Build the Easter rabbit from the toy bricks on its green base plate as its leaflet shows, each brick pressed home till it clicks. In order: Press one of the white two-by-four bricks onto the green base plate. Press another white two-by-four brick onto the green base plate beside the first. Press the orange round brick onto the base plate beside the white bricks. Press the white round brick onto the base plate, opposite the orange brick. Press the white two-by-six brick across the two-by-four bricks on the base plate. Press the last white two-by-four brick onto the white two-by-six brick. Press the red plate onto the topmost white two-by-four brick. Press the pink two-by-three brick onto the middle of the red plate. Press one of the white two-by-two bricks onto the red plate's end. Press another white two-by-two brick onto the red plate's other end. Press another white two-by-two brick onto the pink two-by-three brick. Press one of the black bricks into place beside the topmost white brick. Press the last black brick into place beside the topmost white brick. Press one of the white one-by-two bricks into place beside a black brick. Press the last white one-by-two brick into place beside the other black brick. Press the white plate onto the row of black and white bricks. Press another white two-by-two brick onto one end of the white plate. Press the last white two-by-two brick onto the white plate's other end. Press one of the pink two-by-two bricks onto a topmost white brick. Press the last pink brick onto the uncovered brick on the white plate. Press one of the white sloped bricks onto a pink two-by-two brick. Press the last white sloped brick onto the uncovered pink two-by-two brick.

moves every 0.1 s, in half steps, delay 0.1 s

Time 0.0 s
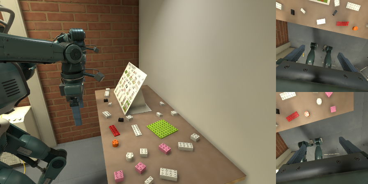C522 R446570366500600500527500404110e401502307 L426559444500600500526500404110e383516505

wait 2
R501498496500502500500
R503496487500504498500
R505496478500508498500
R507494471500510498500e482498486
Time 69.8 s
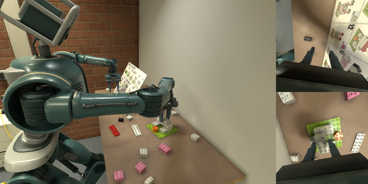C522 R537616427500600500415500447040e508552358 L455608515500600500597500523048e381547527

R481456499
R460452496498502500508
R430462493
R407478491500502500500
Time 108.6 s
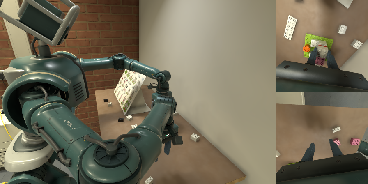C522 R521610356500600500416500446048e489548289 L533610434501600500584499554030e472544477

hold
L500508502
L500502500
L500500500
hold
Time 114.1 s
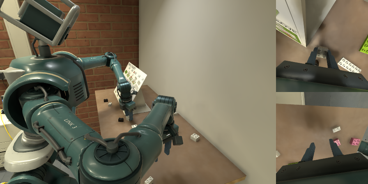C522 R521610356500600500416500446048e489547289 L487628449511599509562500422030e452546509

L500482500
L507466496
L520452491500502500500
L541442481500504500500
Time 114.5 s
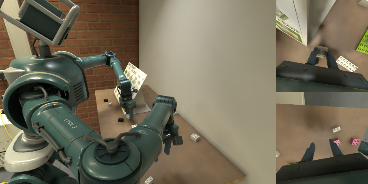C522 R521610356500600500416500446048e489547289 L489621448511599509562500422030e452543508

L561438472500504500500
L575440464500504500500
L583444460500506500500
L587450459500506500500
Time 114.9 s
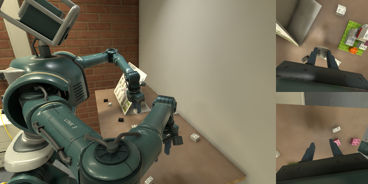C522 R521610356500600500416500446048e489547289 L504609442511599509559501420030e459537500

L589456459500506498500
L590460458500504498500
L593466460500504498500
L589474461500504498500
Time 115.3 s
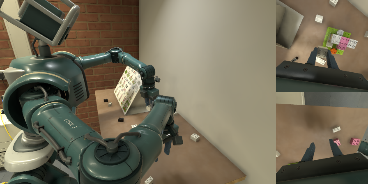C522 R521610356500600500416500446048e489547289 L521601434511599508557501418030e466536489

L577488464500504500500
L561500472500504498500
L543514481
L524520490501502498500
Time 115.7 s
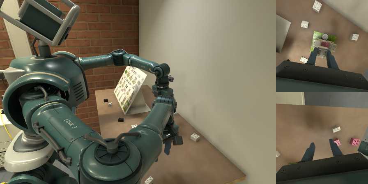C522 R521610356500600500416500446048e489547289 L536598427511599507555500416030e473537474

L512518497
L504510499
L500506500
hold
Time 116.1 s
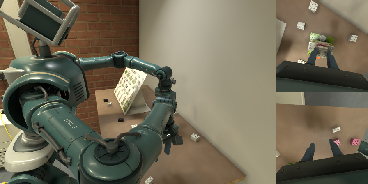C522 R521610356500600500416500446048e489547289 L538602426512599508554500416030e474540470

hold
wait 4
L500506502499500502500
L499510504
L499510504498500500500
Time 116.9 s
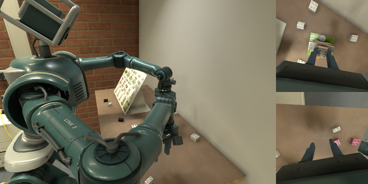C522 R521610356500600500416500446048e489547289 L538602426511599508554500416030e474540470

L503508503
L504506501
L504504499
L502502501
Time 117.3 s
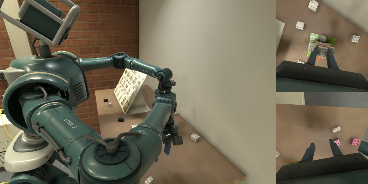C522 R521610356500600500416500446048e489547289 L538604427511599507554500416030e474541471

L501502504
L499502502
L496502501
L496504499
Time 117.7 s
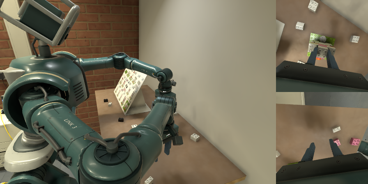C522 R521610356500600500416500446048e489547289 L538604427511599507554500416030e474541471

L498504499
L500508498
L502512500
L502518500
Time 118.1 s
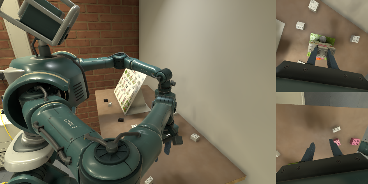C522 R521610356500600500416500446048e489547289 L538604427511599507554500416030e474541471

L500522500
hold
hold
L500510500
L500502500
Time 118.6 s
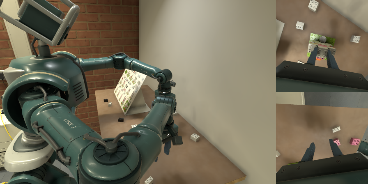C522 R520610356500600500416500446048e489547289 L538605427512599507554500416030e474542471

hold
L500500500
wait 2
L500500500500500500510
hold
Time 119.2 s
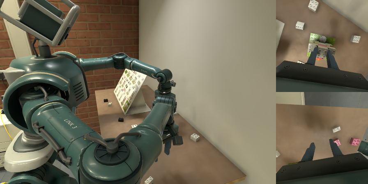C522 R521610356500600500416500446048e489547289 L538605427511599507554500416030e474542471

hold
hold
L502492500
L502476500
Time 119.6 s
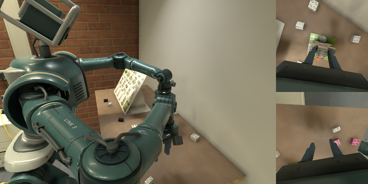C522 R521610356500600500416500446048e489547289 L538605427511599507554500416040e474541471

L488464503498496500500
L464460513498488500500
L439468526498480500508e475464562
L417480538498474500500
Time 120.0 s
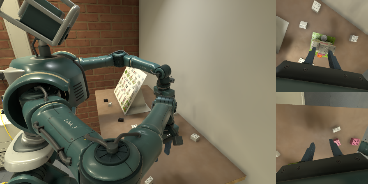C522 R521610356500600500416500446048e489547289 L535599428511599507557499418040e473538475

L402492546498472500500
L400500553498470500500
L403504556496470501500
L402508560497470503500
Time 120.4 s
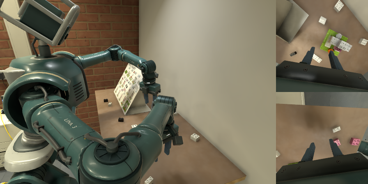C522 R521610356500600500416500446048e489547289 L514596439510599507574497433048e461532497

L404510562497470503500
L405512564497470503500
L409514565497470503500
L412516568497470503500
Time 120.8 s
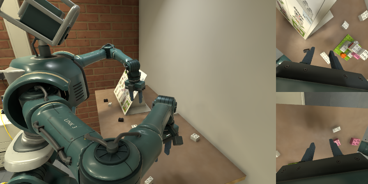C522 R521610356500600500416500446048e489547289 L496598450509599506585496448048e450532509

L413516570497470503500e406508561
L415516571499470502500
L417516573499470502500
L418520577497470503500
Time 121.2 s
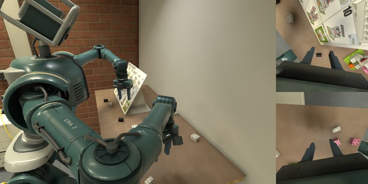C522 R521610356500600500416500446048e489547289 L478601464506600506595496468048e430535522

L423520578497472503500
L425522579497472503500
L428522580497470503500
L432524581497470503500
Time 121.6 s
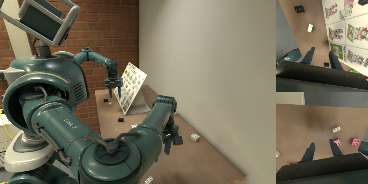C522 R521610356500600500416500446048e489547289 L461605481504600504599496489048e403542529

L435526585497472503500
L437530586497472505500
L445532582499472504500
L456530571499476502500e431520472
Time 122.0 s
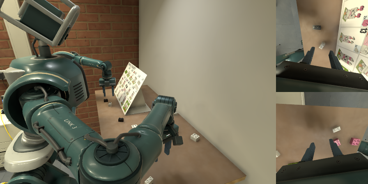C522 R521610356500600500416500446048e489547289 L447611499501600501599499511048e376549526

L466528554499482502500
L478528537498486500500
L488524524
L495516514500496500500
